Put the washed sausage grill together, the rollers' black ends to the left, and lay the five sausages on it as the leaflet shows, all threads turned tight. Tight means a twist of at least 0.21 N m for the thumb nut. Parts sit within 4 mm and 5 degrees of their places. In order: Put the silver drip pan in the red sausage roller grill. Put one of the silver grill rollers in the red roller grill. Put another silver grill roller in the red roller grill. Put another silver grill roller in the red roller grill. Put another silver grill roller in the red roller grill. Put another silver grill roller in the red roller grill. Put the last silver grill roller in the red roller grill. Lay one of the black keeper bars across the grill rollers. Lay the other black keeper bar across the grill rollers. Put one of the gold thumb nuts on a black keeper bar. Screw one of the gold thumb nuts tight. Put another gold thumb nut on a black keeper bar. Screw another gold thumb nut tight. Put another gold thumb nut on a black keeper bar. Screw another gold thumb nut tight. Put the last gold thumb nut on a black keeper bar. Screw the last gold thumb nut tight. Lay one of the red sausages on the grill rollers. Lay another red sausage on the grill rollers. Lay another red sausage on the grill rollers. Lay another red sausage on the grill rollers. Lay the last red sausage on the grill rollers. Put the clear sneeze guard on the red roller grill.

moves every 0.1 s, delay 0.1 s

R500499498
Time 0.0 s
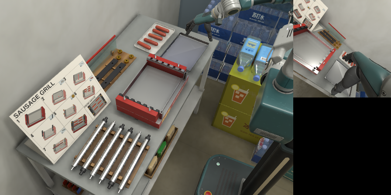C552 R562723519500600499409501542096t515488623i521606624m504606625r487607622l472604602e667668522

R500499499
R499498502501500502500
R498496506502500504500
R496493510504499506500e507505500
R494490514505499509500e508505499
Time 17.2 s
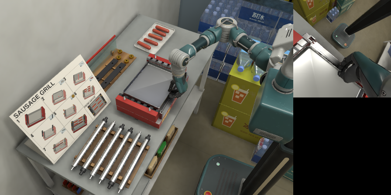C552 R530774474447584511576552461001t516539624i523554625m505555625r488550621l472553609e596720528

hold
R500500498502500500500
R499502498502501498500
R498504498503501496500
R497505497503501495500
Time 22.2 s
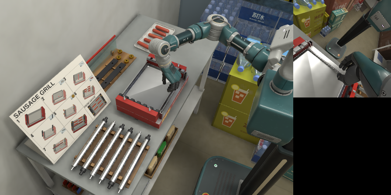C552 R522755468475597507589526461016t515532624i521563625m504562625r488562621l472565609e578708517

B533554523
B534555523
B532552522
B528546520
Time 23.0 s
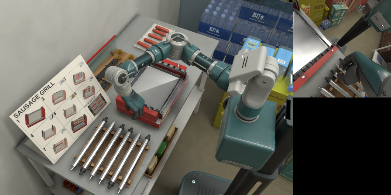C552 R482755431475597505592526471016t515532624i521563625m504562625r488562621l472565609e533708486

hold
hold
hold
hold
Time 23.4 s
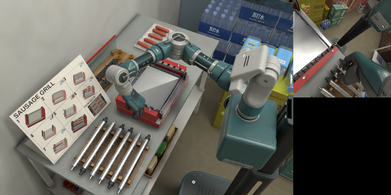C552 R484755432474597504592526471016t515532624i521563625m504562625r488562621l472565609e532708486

hold
hold
hold
R501501495500493499500t500494500i500506500m500506500r500507500l501506500e497494496
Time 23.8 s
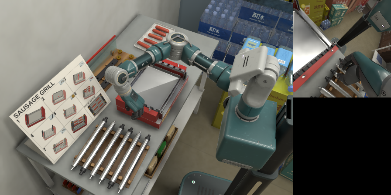C552 R483755432475597504592526471016t515532624i521563625m504562625r488562621l472565609e532708485

R501503491500485498500t500491500i500509500m500509500r500509500l501509500e491489490
R501507483500472496500r500508500e484479480
R502510477501461494500i500504500e480467470
R502513473502453492500e477461459
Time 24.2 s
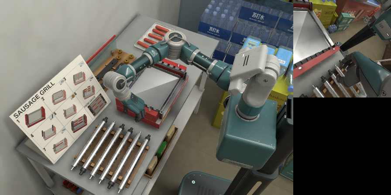C552 R483757427478598498598522497032t515524624i521571625m504571625r488571621l473573609e529704482

R502511472503451492500e477464453
R503512471504450492500e478481454
R503513471506449493500e480496458
R503514470507449494500e482503460
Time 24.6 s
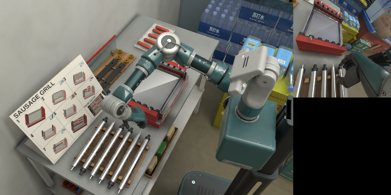C552 R485763416493600493579510561034t515523624i521571625m504571625r488572621l473573609e520691464

R503513469508450496500e486495459
R504513469509450497500e489495461
R505513470509449499500e490512473
R506515470509449500500e490535488
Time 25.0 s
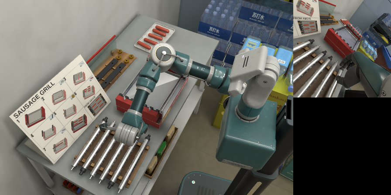C552 R487769403501600504511496599034t515523624i521571625m504571625r488572621l473573609e513691446

R505515471509450501500e491548495
R505514471508450503500e494546496
R506514471508450505500e497540501
R507514472506452507500
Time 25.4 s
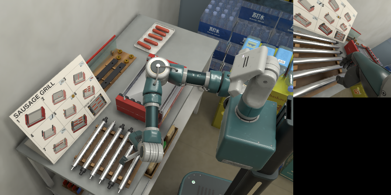C552 R488774394494599513452486586034t515523624i521571625m504571625r488572621l473573609e510705444

R506513475505455507500
R504509481504465506500
R504506487502477503500
R502503493501489501500
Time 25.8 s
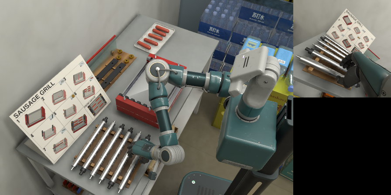C552 R490779384478597511414475544034t515523624i521571625m504571625r488572621l473573609e510706443

R501501498500496501500
hold
hold
hold
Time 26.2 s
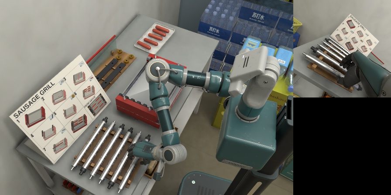C552 R490779384476597511412474541034t515523624i521571625m504571625r488572621l473573609e510705443

R499504500
R498509502
R497515504
R497519505
R497519504
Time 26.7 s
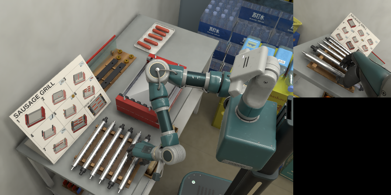C552 R489782384476597510412474541034t515523624i521571625m504571625r488572621l473573609e510707443

R498516502e504539514
R499510500e505538514
R499508502500501500500e503520508
hold
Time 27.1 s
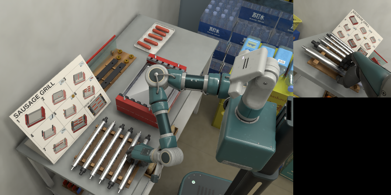C552 R488789386477597510412475541034t515523624i521571625m504571625r488572621l473573609e511718447

R501502499
Rt500499501
Rt500501501i500498500m500498500r500498500l500498500
Rt500506500i500492500m500492500r500492500l500492500
Rt500505500i500494500m500495500r500495500l500495500
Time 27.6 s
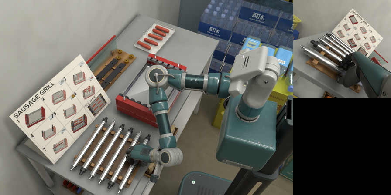C552 R487789386476597510413474541032t515524624i521571625m504571625r488571621l473573609e511718447

Rt501507499i500498500m500499500r500495500l500495500
Rt501512497i500495498m500499499r500496500l500497500
Rt502519494i500492497m500496498
Rr500497499
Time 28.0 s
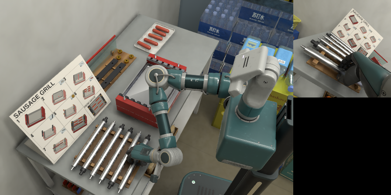C552 R487789386476597510413474541022t515529624i521566625m504567625r488566622l473566610e511718447

Rt502517495i499491498m500496499r500496499l500499500
hold
hold
hold
Rr501495498
hold
hold
R501499500t501517495r500496499
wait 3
R501494499
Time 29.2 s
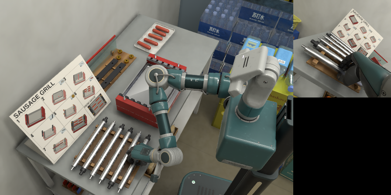C552 R487789386476597510413474541020t515530624i521565625m504566625r487565622l473564609e511718447

R501487500500501500500
R503477504499505499500e499478502
R506472512499511497500e500473505
R509469523497520495500
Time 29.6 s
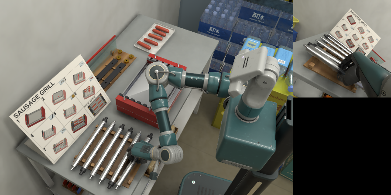C552 R489782388479597511415476547020t516531624i520565625m504565625r487564622l473564609e511712448

R512472534495529493500
R514476541492535492500
R514477544491537493500
R514477546491538494500e517430521
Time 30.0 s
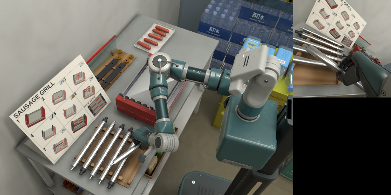C552 R493773401491599508437488577020t516531624i520565625m504565625r487564622l473564609e513710456

R514477546491538495500e523408518
R513473548490541496500e532418525
R512474548488541497500e537451535
R509478547488539499500t499516494e538474540
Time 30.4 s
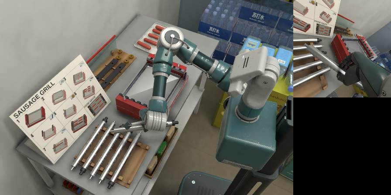C552 R499763422500600495491505599020t516531624i520565625m504565625r487564622l473564609e526682470

R507479547488538500500e540489544
R507484546489538501500e540501545
R505489546490538503500e540506541
R503495545491538505500e539510537
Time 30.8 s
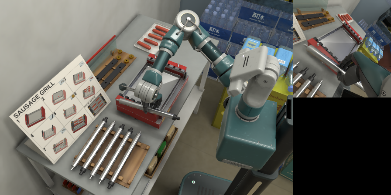C552 R501757438493598483536519591020t516531623i520565625m504565625r487564622l473564609e538679483

R501498545491538506500e539512533
R500500544492538507500
R498500544494538508500
R496500543495537509500
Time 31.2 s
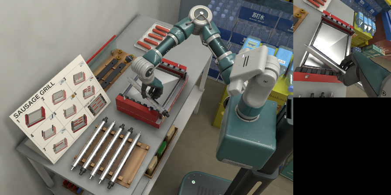C552 R500757457474594479575533557020t516531623i520565625m504565625r487564622l473564609e554683497

R494501543496537510500
R493502542497538510500
R491502542499538511500
R489502541500538511500t498516495
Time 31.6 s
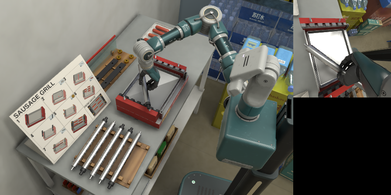C552 R495757477452588497587548505019t516531623i520566625m504565625r487564622l473564609e569690506

R489503540501537511500
R489508535502533509500
R491513528503527507500
R494516517502517505500
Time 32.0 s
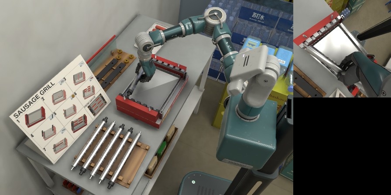C552 R490760491445581520576558471020t515531624i520565625m504566625r487565622l473564609e573693507

R497514508502508503500
R500509501501503501500
hold
R501499498
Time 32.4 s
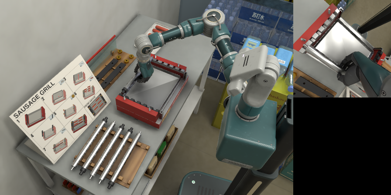C552 R489765495446579529570561463020t515531624i520565625m504566625r487565622l473564609e572695508

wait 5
R500498498
hold
hold
hold
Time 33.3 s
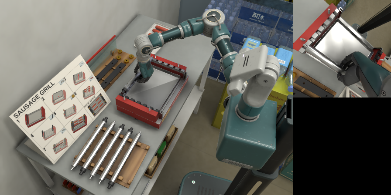C552 R489765495446579528570561463020t515531624i520565625m504566625r487565622l473564609e572695508

R501500499
R501501499501499500500
R500504500502499499500
R500506500502499499500
R500508501502499499500
